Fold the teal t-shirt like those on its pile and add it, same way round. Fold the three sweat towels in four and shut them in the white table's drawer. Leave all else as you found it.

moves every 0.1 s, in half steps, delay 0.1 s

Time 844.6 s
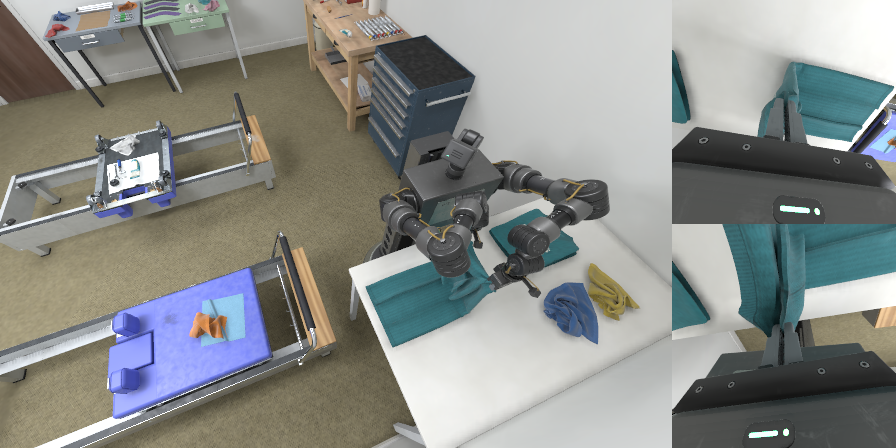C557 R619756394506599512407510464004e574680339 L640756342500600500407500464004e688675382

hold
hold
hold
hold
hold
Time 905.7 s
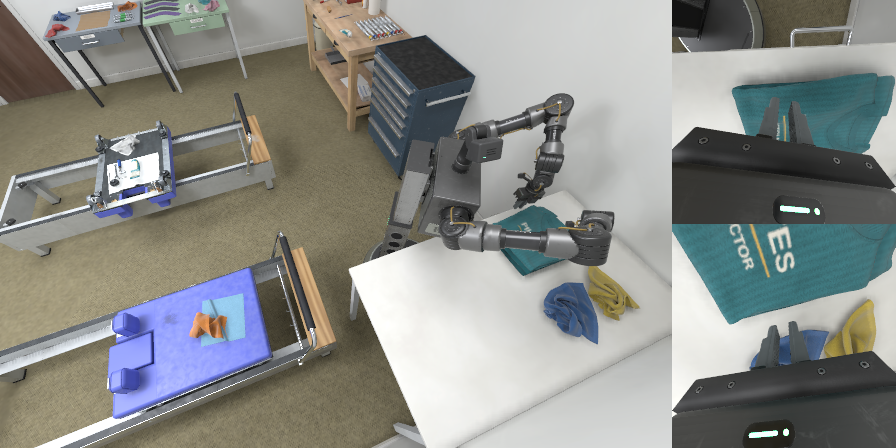C557 R744785387513599505594486530015e686693352 L719785456500600500600500510015e726687511

R574512506504508490500 L560512546
R572516508506508488500 L560516544502500498500
R572522508506506488497 L558520544502500498497
R570526508504506490500 L556526540e504518530
R568532510504506490495 L556532540500500500495e504520528
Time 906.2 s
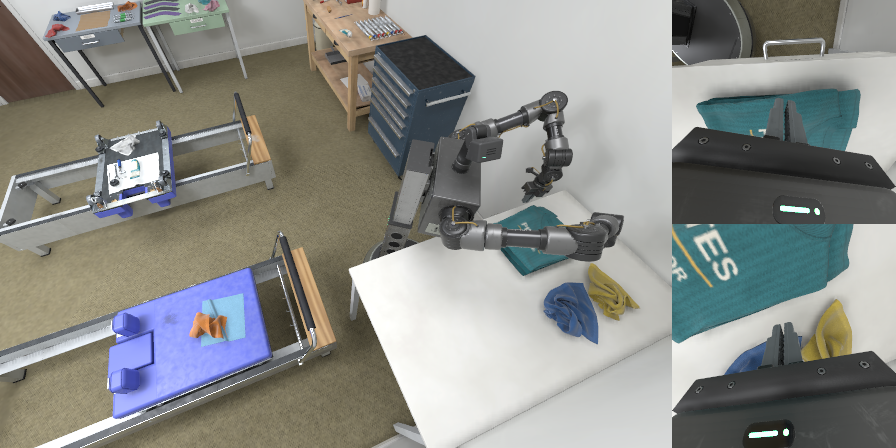C557 R763789390523597508594476523003e693702359 L734789468500600500600500509004e728692523

R568536512506506490500 L556536538
R564536510506506490500 L554536536
R554532508504504492500 L544530528e510534522
R538524506502504494500 L530522522500500498500e508532524
R520512504 L514512512e506524514
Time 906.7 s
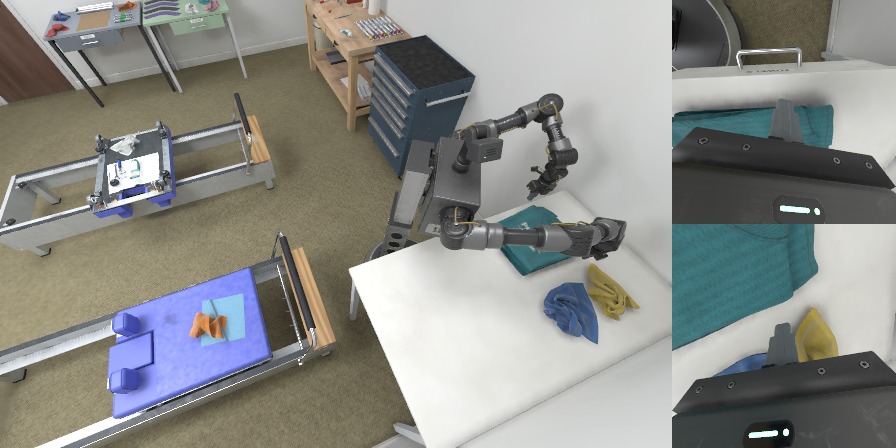C557 R780798392530595511593468517000e699715370 L748798478499600500600501509000e730699529

hold
hold
hold
hold
hold
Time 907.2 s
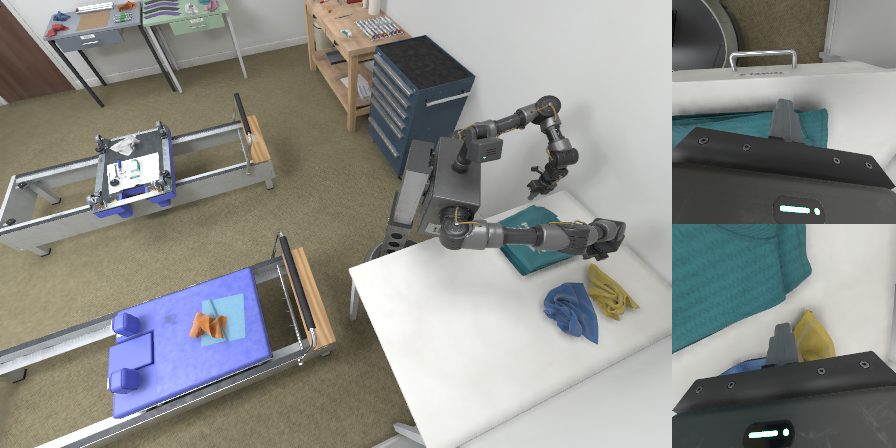C557 R782799393532594511593467516000e699718372 L750799479500600500600500509000e731702531

R500500500
R500500498 L500498498
hold
hold
hold
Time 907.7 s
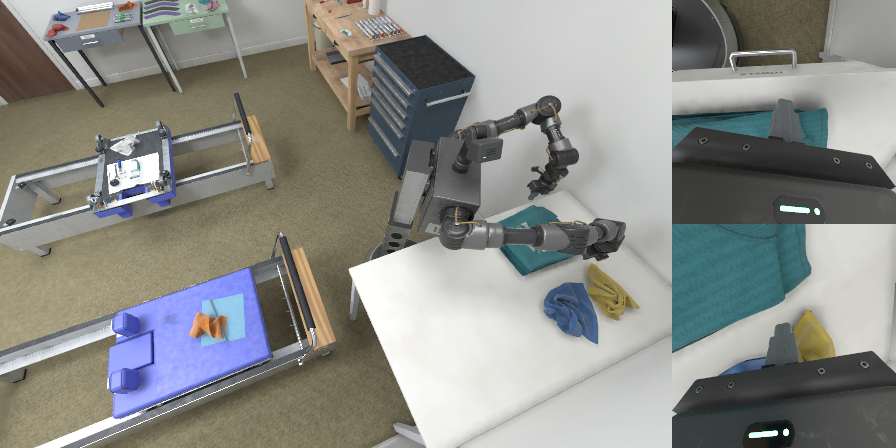C557 R782800392532594511593467516000e699718372 L750799479500600500600500509000e731702530

R500518506500500498500 L502522498
R500538510502500498500 L504544496
R500546512 L506552492
R500538512 L506540486
R494524518 L506524480
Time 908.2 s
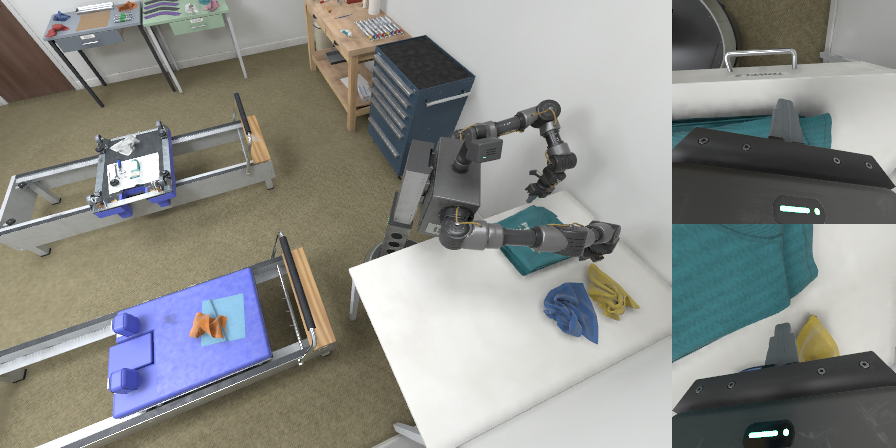C557 R782806394532594512593466515000e700722372 L751806478500600500600500509000e733707528

R490510522 L506512476
R488504526 L508504474
R490506524 L508506474
R492506524 L508506476
R492506522 L508506478
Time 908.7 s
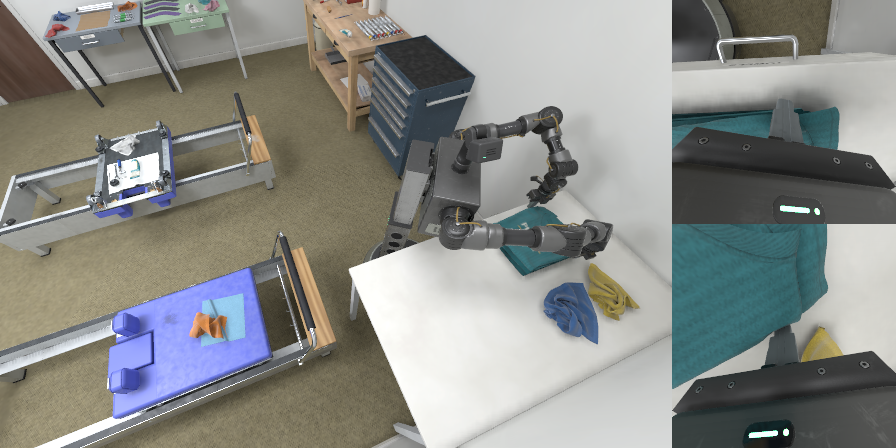C557 R780809400532594512593466515000e700723374 L753810472500600500600500509000e734710522

R494502516
R496500506 L500500496
R504500490 L496498510
R508496478 L492494522
R506482466 L484482530e492480534
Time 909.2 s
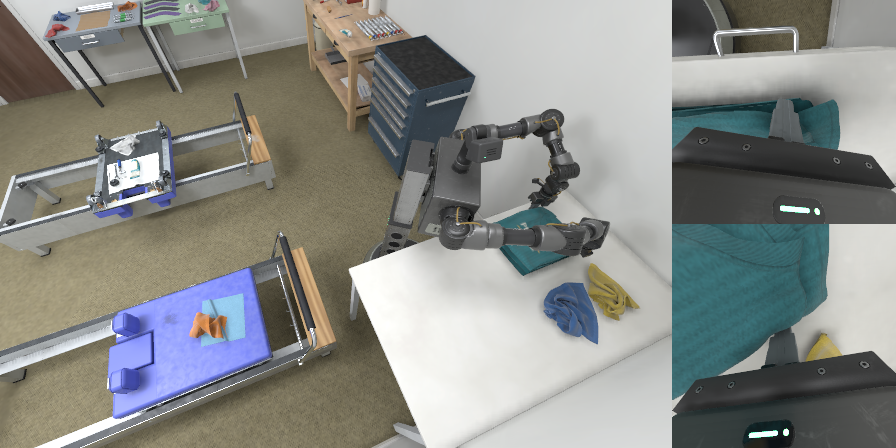C557 R780810402532594512593466515000e700723374 L753811470500600500600500509000e735711520

R500466462 L474468530e488470536
R488448464 L464450516e486462530
R478440472 L458442502e486458518
R482458484 L470458496
R492484494 L488484498
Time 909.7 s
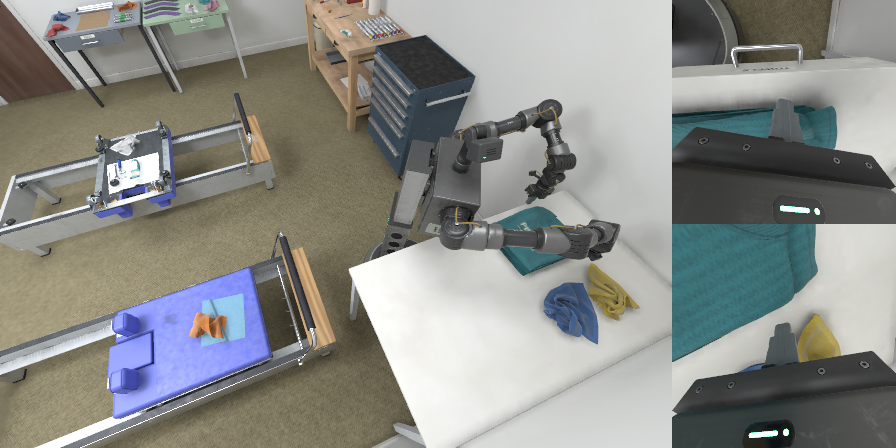C557 R778801394533594512593466515000e698716367 L746801475501600500600499509000e732703527

L500500500500500502500
hold
hold
hold
hold
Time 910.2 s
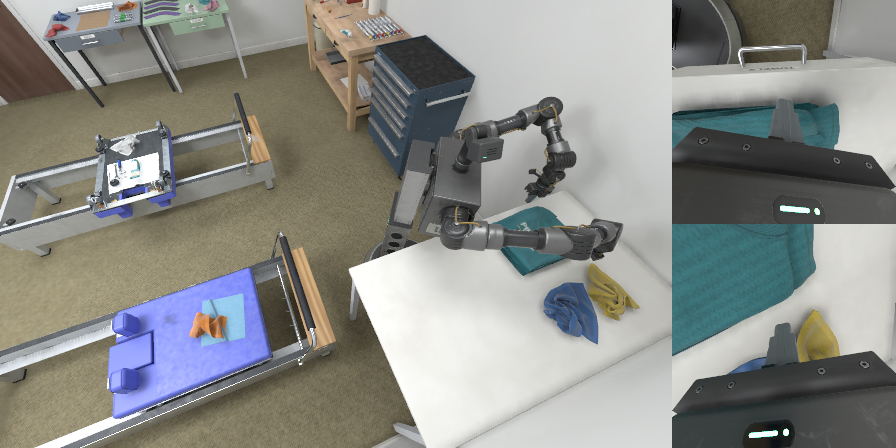C557 R778799393532594512593466515000e698714366 L745799475500600500600500509000e731702528

R498500498 L498500498
hold
hold
hold
R498498494502506500510 L496496498500504500500
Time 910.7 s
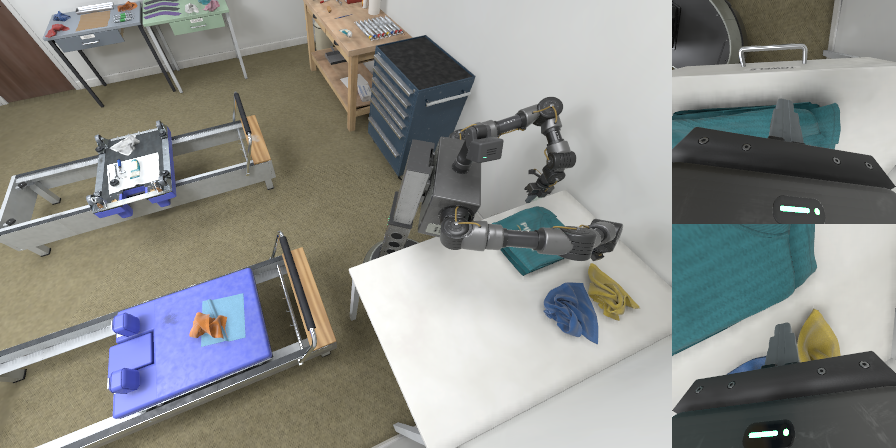C557 R777799393532594512593466515000e697714365 L745799474500600500600500509000e731702527

R498498488504514500509 L494492496500508500510
R498498482506524502500 L490488492500510500508
R496498478508530502514 L488484490500514500510
R496498474508534502500 L486484490500516500500
R494498474508534502508 L486484490500516500508
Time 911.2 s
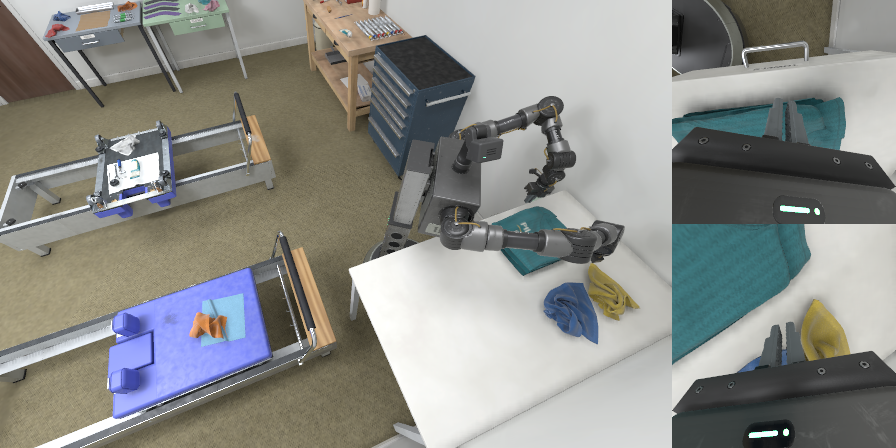C557 R777798389533594511594467500011e697714362 L743797473500600500600500501006e731700527

R496498478508534502500 L486486488500516500500
R496498476510534502506 L486486488500516500504
R496500476510534502500 L486484488500516500500
R496500476508534502505 L488484488500516500504
R496498476508534502500 L488484488500518500500
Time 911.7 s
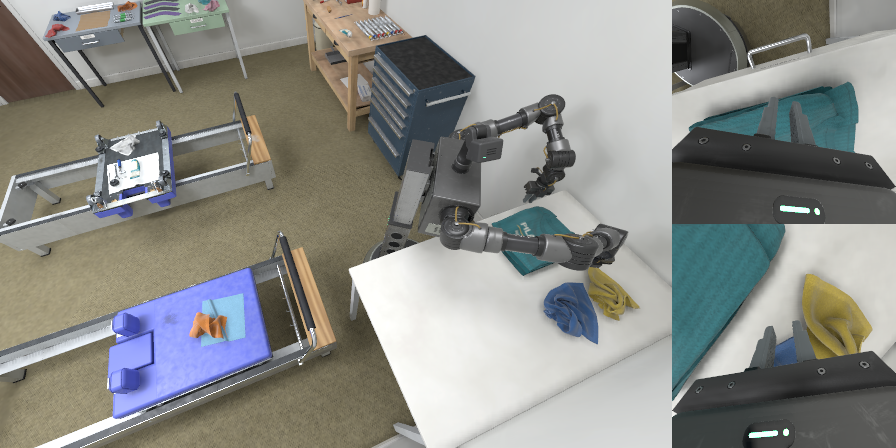C557 R776798383534594508590470468025e695715357 L739793470500600500599500487018e730697525

R498498476508534502506 L486486490500516500504
R498500478508534502500 L486486490500516500500
R498500478508534502505 L488486488500516500504
R496500478510534502500 L488486488500516500500
R496500478510534502500 L488486488500518500503e492480488
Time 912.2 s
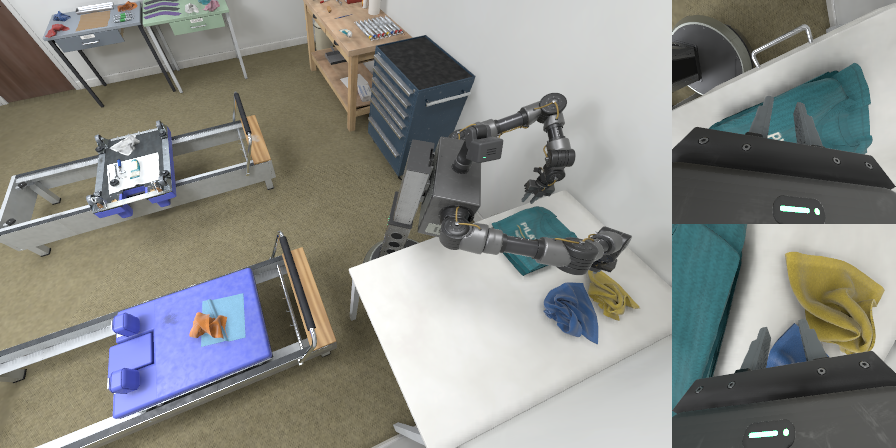C557 R775798377534594504576475440041e695717354 L736789467500600500596500472030e729694523

R498502478508534502500 L488486488500518500500e492482488
R498502480508534500500 L488486488500520500503
R498506480510534500500 L488486488500522500500
R498508480510532500503 L488488488500522500500
R498510480510532500500 L488488488500522500500
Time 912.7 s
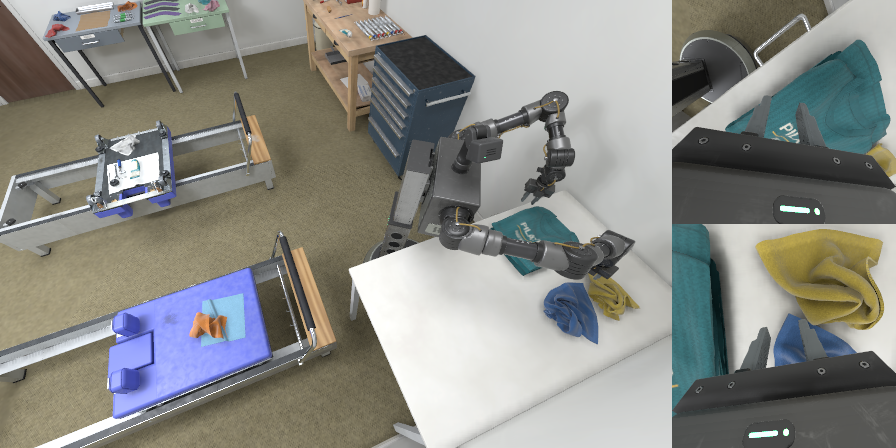C557 R775799371534594502554482418041e694719351 L733786464500600500590500456036e728690520

R498512482510534500504 L488486488500522500505
R498514482510534500500 L490486488500522500500
R498518482510534500500 L490488488500522500503
R500518480510534500500 L490488486500520500500
R500520480510534500503 L488488486500520500503
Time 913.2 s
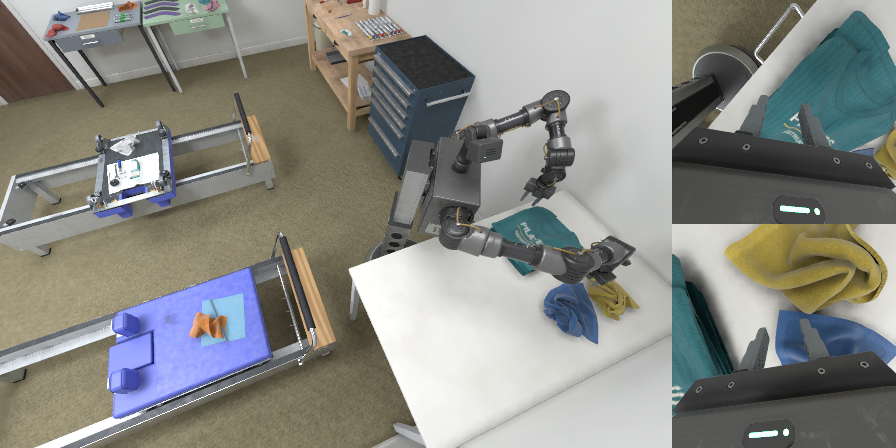C557 R774802366534594500527490404045e693724349 L730783461500600500579500439044e727688517

R498520482510532500500 L488488486500522500500
R498520484508532500500 L490488488500522500500
R498516486508528500500 L492488490500518500500
R500512492506520500500 L494492494500512502500
L496496496
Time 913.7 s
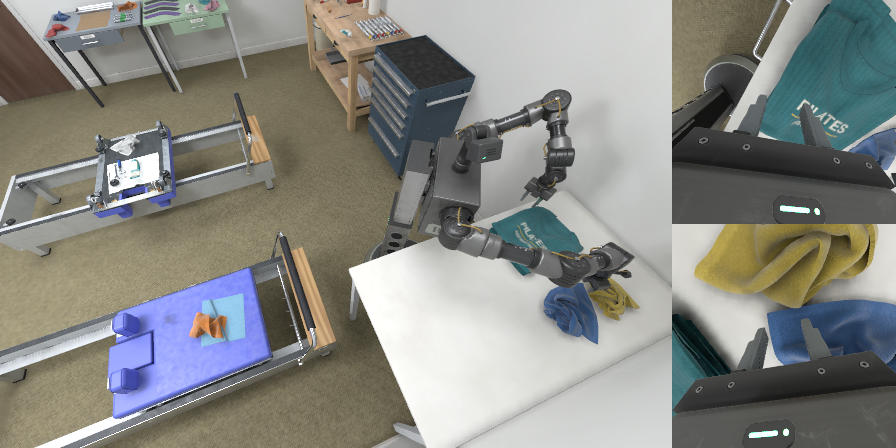C557 R774807362534594498498499400048e693729347 L728780457501600500567500425047e725685514

L498500498500502500500
hold
hold
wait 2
L502500502
hold
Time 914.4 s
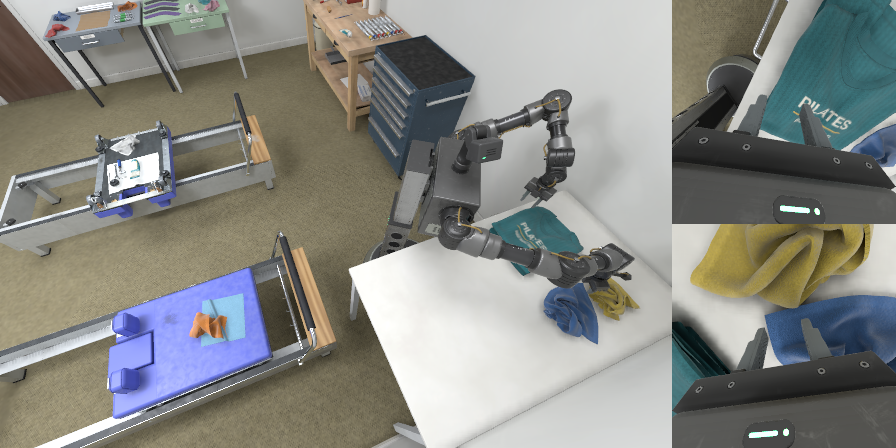C557 R774808361534594498494500400048e693729348 L727779457500600500564500423047e725685514

R502500502 L502500502
hold
R500502500
hold
R498502500
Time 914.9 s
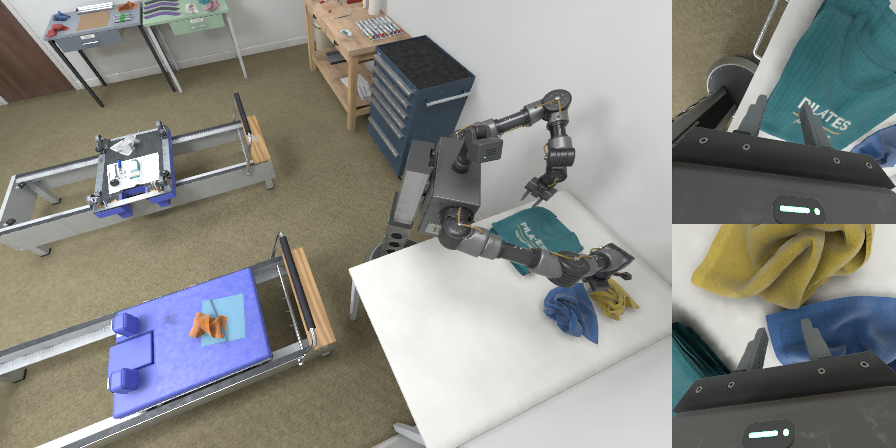C557 R775808361534594498494500400048e693730348 L728779457500600500564500423047e725685514

R500506500
R500510500500502500500
R500512500
R502512500
R502512500
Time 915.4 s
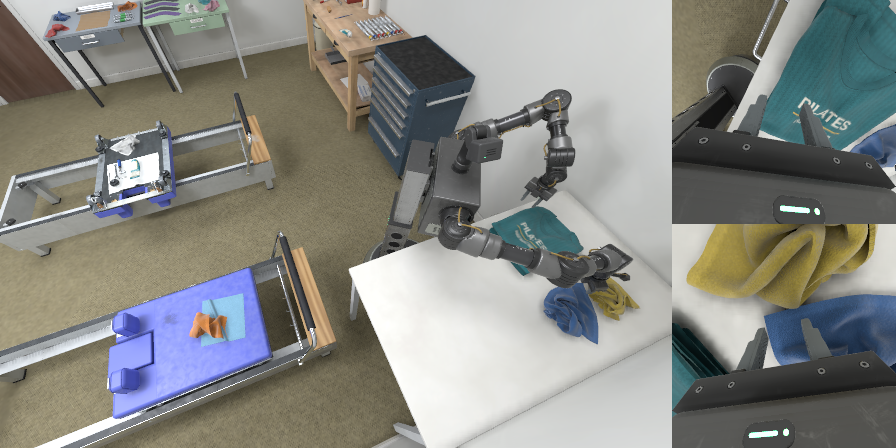C557 R774810361534594497493500400048e693731348 L728779457500600500564500423047e725685514

R502510500
R500510500500500498500
R500512500
R500512500
R502512500
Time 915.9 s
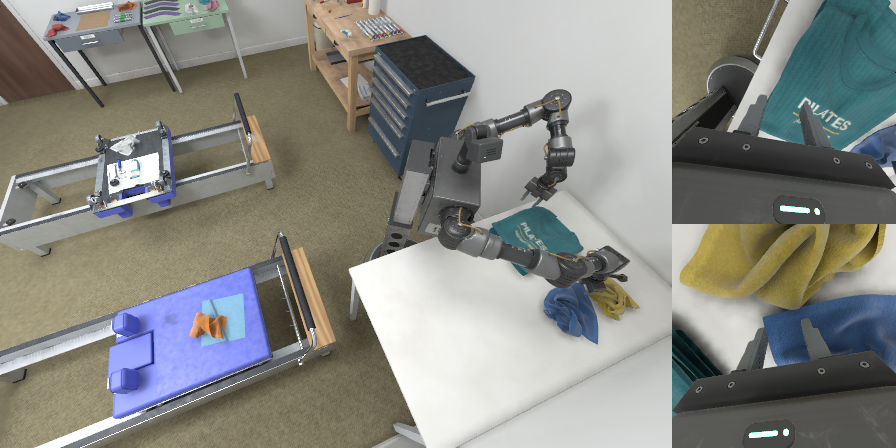C557 R775813361535594497493500400048e693733348 L728779457500600500564500423047e725685514

R502512500
R500512500
R500510500
R500510500
R500510500
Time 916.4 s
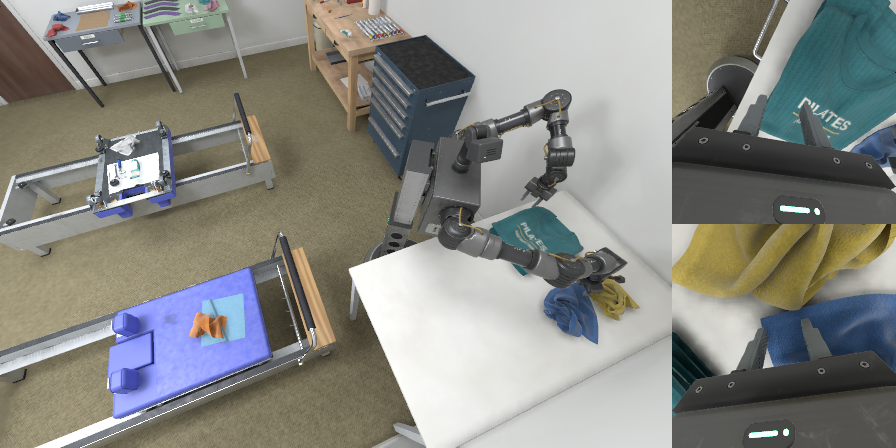C557 R775816361534594497493500400048e694735349 L728779457500600500564500423047e725685514

R500512500
R500512500
R500510500
R500508500
R500500500
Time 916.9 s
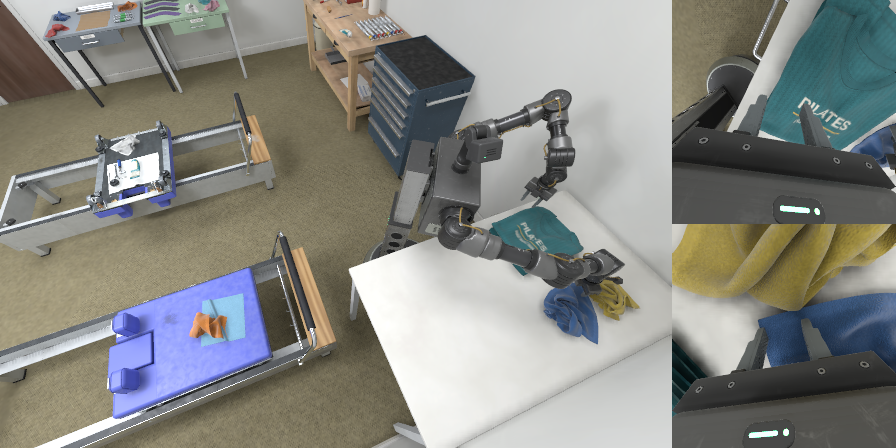C557 R775819361535594497493500400048e694737350 L728779457500600500564500423047e725685514

hold
hold
hold
hold
hold
hold
